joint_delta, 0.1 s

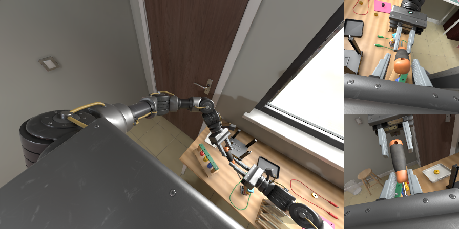R joints 25 44 -64 93 -18 24 -142, 453 -118 220, 25 94 -22, 96 -27 -8, 26. L joints 56 14 -73 75 -59 12 -144, 473 -63 256, -26 -75 -60, -96 26 9, 49. Torso joints 940. Base. Camera 112 44 869, 50 36 -79, 59 -81 0

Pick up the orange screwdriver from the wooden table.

R500500500500500500500474 L488477489479517489492500 B500500500
